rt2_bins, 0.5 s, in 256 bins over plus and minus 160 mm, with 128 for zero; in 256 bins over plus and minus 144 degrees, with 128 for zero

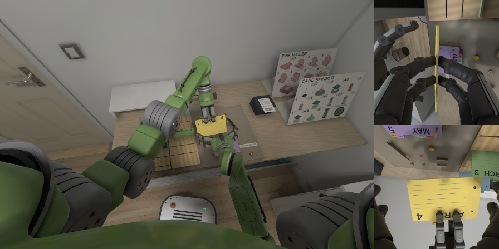R 449 -105 199, 77 10 -63, -23 96 -14, 126, tips 18 -91 136, 18 91 136, -18 91 136, -18 -91 136. L 507 -63 229, -47 -24 -85, 85 12 -51, 0, tips 18 6 145, 18 -6 145, -18 -6 145, -18 6 145. Base. Camera 100 6 850, 51 5 -86, 10 -99 0

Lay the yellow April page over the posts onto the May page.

0 132 147 142 129 121 128 0 128 128 128 128 128 128 128 128 128 128 128 128 128 128 128 128 128 128 255 128 128 128 128 128 128 128 128 128 128 128 128 128 128 128
